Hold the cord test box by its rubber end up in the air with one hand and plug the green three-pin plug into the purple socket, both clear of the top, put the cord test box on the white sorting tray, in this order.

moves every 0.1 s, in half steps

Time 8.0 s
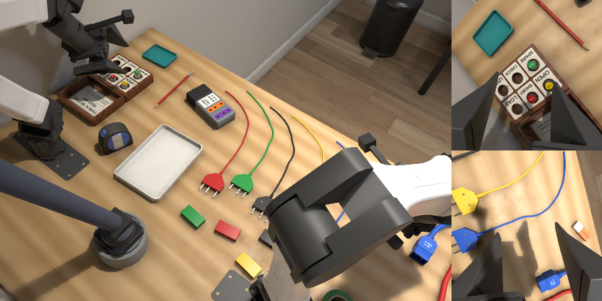C554 R579659344499588547570467564075 L446661436541585534502537407075

hold
R494498500498496499500 L504498498503508503500
R486496504497488497500 L510496498506522505500
R478494507495482496500 L517490499511538509500
R471490509497476495500 L524486497514552512500
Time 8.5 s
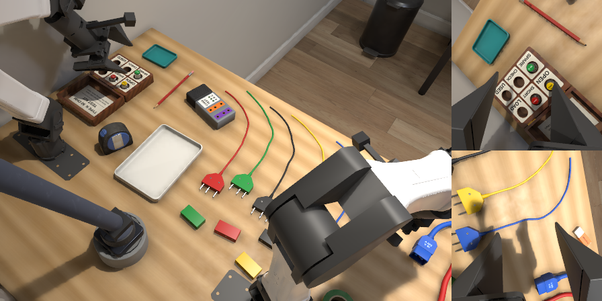C554 R576658345496589545564468570075 L449660436543585531483541410075

R464490509495470493500 L529484496517562514500
R460490510494466492500 L531484495518570516500
R456490512492464491500 L534486494520576514500
R454490514492462491500 L535486493522578514500
R453490512492462491500 L536488491522578511500
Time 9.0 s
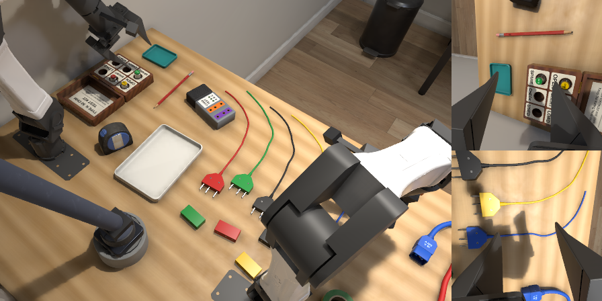C554 R565656348489592537538469587075 L457657435548586518432549446075

R456492512494462492500 L535488490523578509500
R454496511492462494500 L535492493522580508500
R454498511491462492500 L533492492523578507500
R453500512491462492500 L535496493525580505500
R456504512491462492500 L533498492524578502500
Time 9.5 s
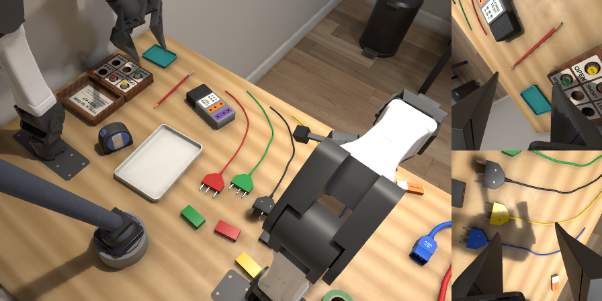C554 R554656351485595527506474596075 L465655433550587503414549511075

R457508511492462494500 L535502493524578499500
R454510511492462494500 L535504493523578498500
R454510511494462492500 L535508493524578497500
R456512512492462491500 L533510492525578495500
R456516512491462492500 L533514492524580494500
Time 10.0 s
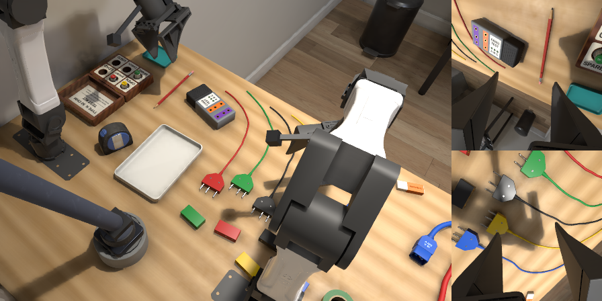C554 R543658354484597516474481595075 L473657431549586488443542571075

R454518514491462492500 L535516493523580491500
R454520511491462492500 L536518494523578488500
R456522512494462492500 L535520493522578487500
R456524512492462494500 L535524493523578485500
R456526512491462492500 L535528493521578484500
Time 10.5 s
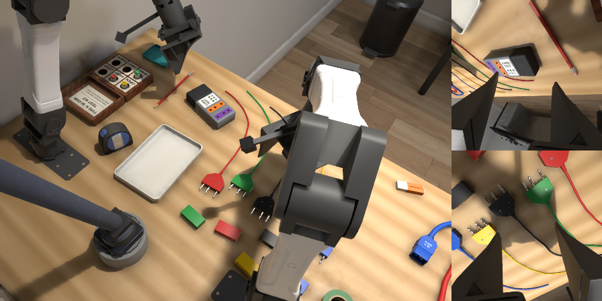C554 R531664357487599504445489582075 L482662430545585474505527596075

R457528513492462491500 L535528493520578483500
R457528513494462492500 L536528494520578480500
R460526513492464494500 L533528492518572479500
R464526511492468494500 L531526492517566480500
R470524511495474493500 L525522495513556485500
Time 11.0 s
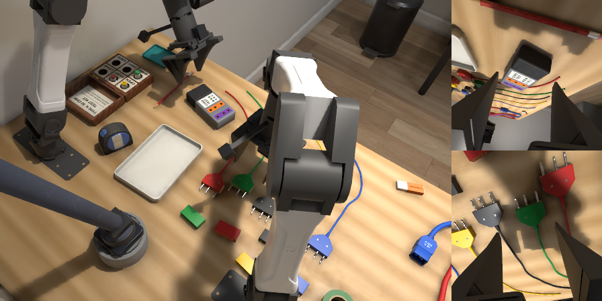C554 R522670360493600495423498563075 L490668428539583461563507577075

R475518508497478495500 L521518497510546485500
R484512507497484497500 L515514497506530490500
hold
hold
L501502498500502500500
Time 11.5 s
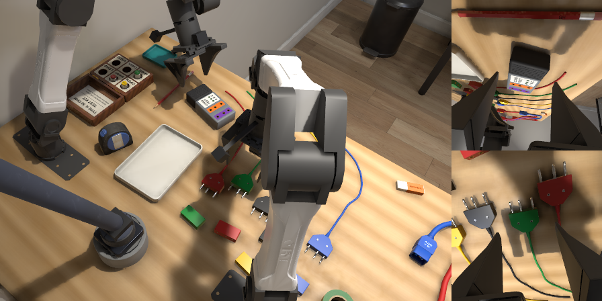C554 R519672361495600493417500557075 L492671428537583458576500565075

hold
R499502502500498500494
R500510500 L505510494498502499500
R504522498500498500495 L512522489501502496500
R502536494 L516534482501504493500
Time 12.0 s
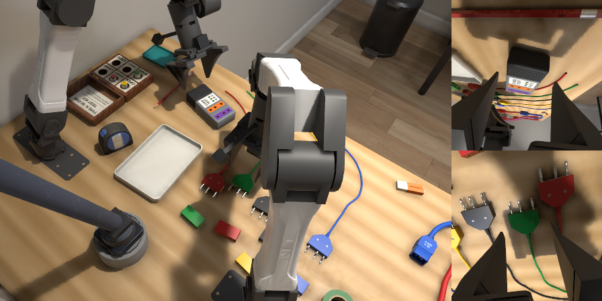C554 R519675361495600493417499556064 L493673427538583458576498564075

R502544491499500502500 L517540477501504493500
R504544493 L517538480501502493500
R502538494 L517532483
R500530497 L513526488
R500524497 L510522488
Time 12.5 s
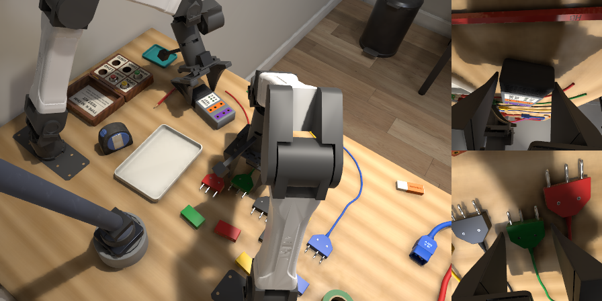C554 R519683360494600493417499556064 L497681423541581458577494563075

R501518498 L505518491500500500500
hold
hold
R501502498500500500460 L500506497499500502460
R500504497500500500460 L500506497499500502460
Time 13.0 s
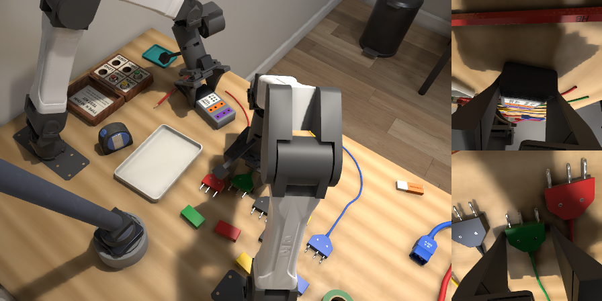C554 R519685360494600494417499556051 L498682423541581458577493563062

R500504497499500502460 L498506499499500502460
R503504497499500502460 L500506497499500502490
R500504497500498500490 L501506496499502502490
R500504497498500499490 L498506499499500502490
R503504497497500500490
L501506496
hold
R501504498500500500500
hold
R500504497
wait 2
R501492498500498500500 L500502497
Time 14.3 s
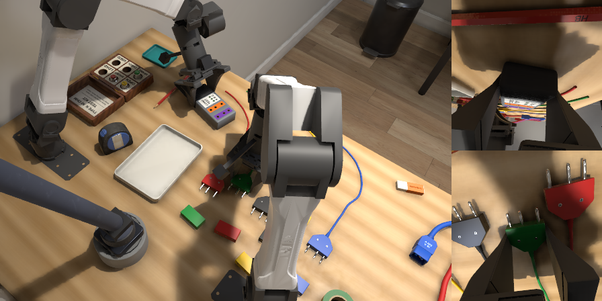C554 R519685360494600493417498556047 L498682423541581458577493563062

R500478500503496500500 L500498497
R498460509512492502500 L500492497
R493448518519486503500 L500484494
R489438525529478503500 L502476491498498499500
R485434527535472506500 L503468487497496495500
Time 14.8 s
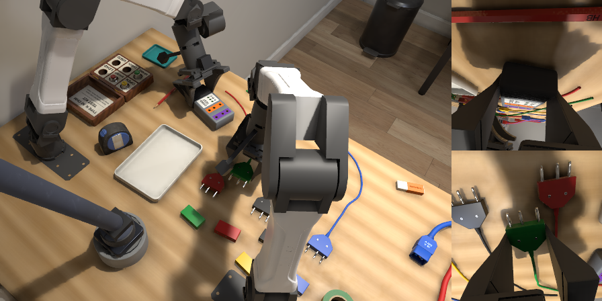C554 R518674363492599506411490545047 L497681421539582458577496564062

R484432528539466507500 L503460484496496492500
R481436531542464507500 L502456479495496490500
R480440536546462508500 L504458474495496490500
R479442534547460506500 L503460469492494491500
R480446533547460506500 L503462466491494489500
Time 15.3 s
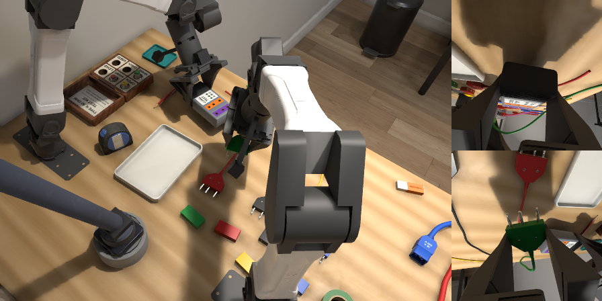C554 R514660371481591537403476509047 L496674416544579457573496568062

R478446532546460508500 L503462466491494489500
R477448530546462508500 L503462466492494488500
R477448530546462508500 L504462467492494488500
R478448529545462506500 L503462466492494488500
R480450530545462506500 L504462467492494488500
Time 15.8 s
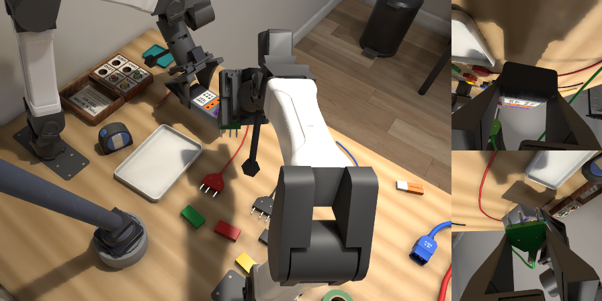C554 R509648378460571558409475468047 L494668409550574455569497572062

R480452530547460506500 L503464466492494488500
R480454530547460506500 L503468466492494488500
R480456530547462506500 L503470466492494488500
R478458529546462508500 L502472467492496488500
R482466524543464508500 L503476471492496488500
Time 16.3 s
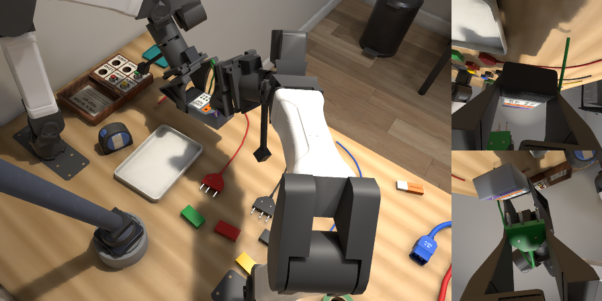C554 R504638385436544563426490433047 L493664401556569454564499577062

R486472522539468507500 L505480475493496489500
R486486520533474504500 L507484480493498489500
R489494517526480504500 L507486482
R492498509516488503500
R499498504507494501500
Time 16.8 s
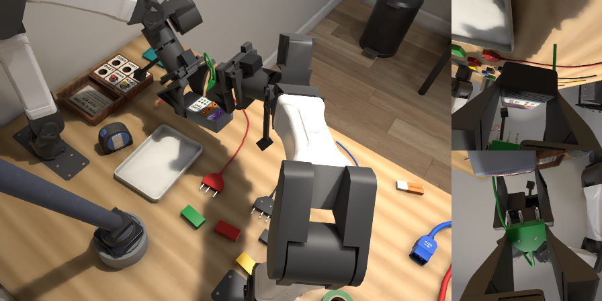C554 R502636389425529559439503421047 L492663398558567454562500578062

hold
hold
R500506506500500503500
R502516510499500504500
R504526511496500507500
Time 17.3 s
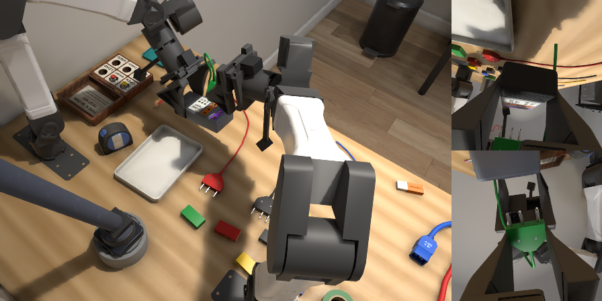C554 R502638390424529559439501421047 L492664398558567454562500578062

R505530510496500507500
R505530507498500506500
R503526503
R503522500499500502500
R501516498
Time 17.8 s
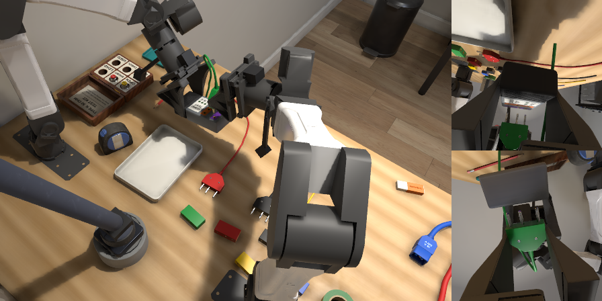C554 R503644391424527558439498421047 L492664398558567454562500578062

R501510498
hold
hold
R502502501
hold
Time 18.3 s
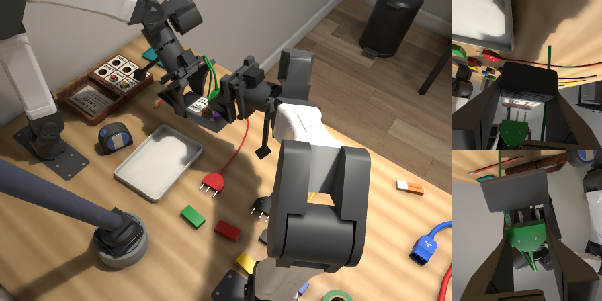C554 R503645390424528558439497421047 L492664398558567454562500578062

R502508501500500503500
R503514500
R504520498497500503500 L511482496499502489500
R504518498496502502500 L514480496
R504524495492502501500 L521472494499504486500
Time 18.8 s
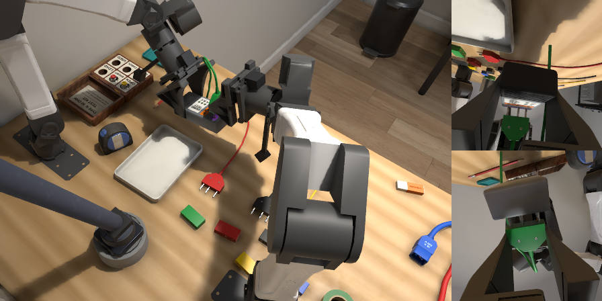C554 R503648390423527558439496421047 L492664398558567454562500578062

R505534491487504500500 L525464495498504480500
R505532491 L525462495
L525462495
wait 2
R505536488486504498500 L529456496498506477500
R506544484481504497500 L533452499498506475500
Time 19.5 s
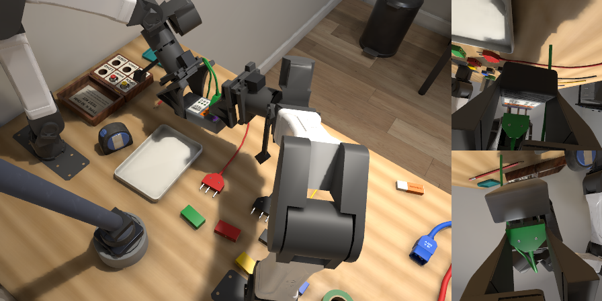C554 R503649390423527558439495421047 L492664399559566454562499579062

R508550481477506496500 L535448496496506473500
R507558477474506496500 L536444494496508473500
R508564475475504492500 L536442491492510475500
R509568474474504491500 L538440493491510474500
R512568476462510499500 L542434497504506461500
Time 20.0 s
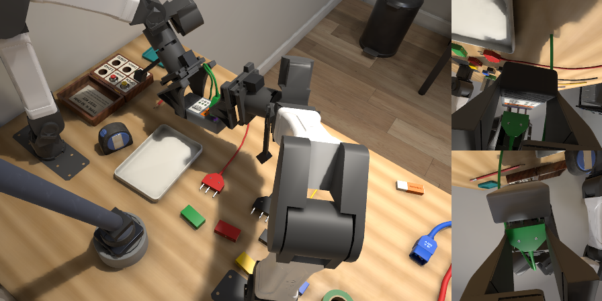C554 R503649390424529557439498421047 L492664399558566453562501578062

R512566479454514508500 L547428500516502453500
R505570470467506498500 L538434493499508467500
R506572465482504487500 L537438490480516480500
R512572471470510495500 L548432496496514468500
R515570476457514508500 L550424500514504452500
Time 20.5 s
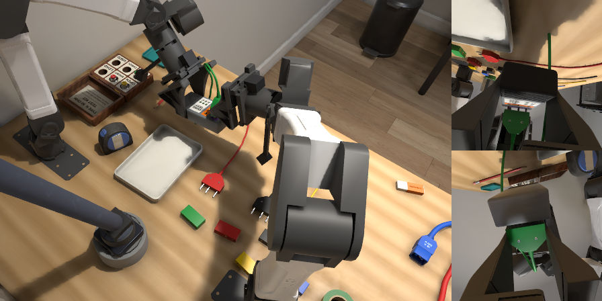C554 R504651390424530558438495422047 L493664399560566455562498578062

R504572467466506500500 L539428491499506465500
R502576460478504486500 L539432488480514478500
R511576465465510494500 L552426494496514465500
R515578470452512507500 L554418498514504449500
R505582463460506500500 L545420491497506461500
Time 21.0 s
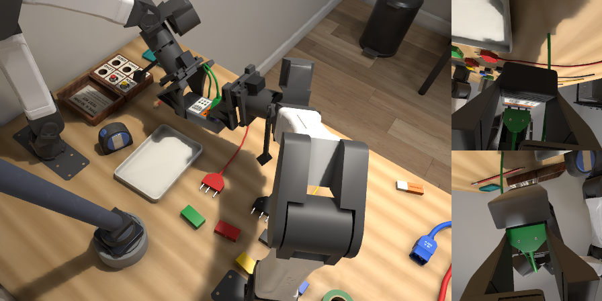C554 R503651389423529556440494420047 L492664398561566456560497580062

R502584454473504488500 L542424488478516473500
R512582461464512496500 L555418494497516461500
R513580469451512508500 L557412501514504446500
R504584461462506502500 L545420491498506459500
R503584456473504488500 L544424488478516473500
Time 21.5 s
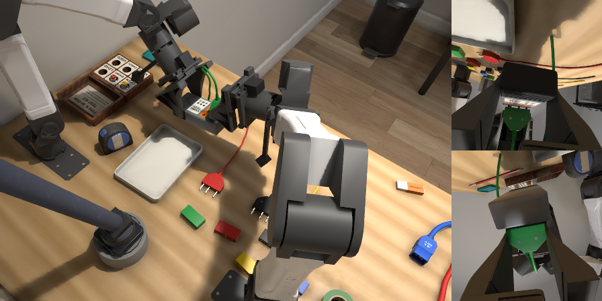C554 R503652389423529557440495420047 L491664398559566454561501579062

R513580463464512496500 L556418495497514461500
R513578472453512510500 L557412501514504446500
R503580463462506502500 L545418491498506459500
R504582459474506491500 L544422488479516472500
R513578463463512497500 L558416494495514459500
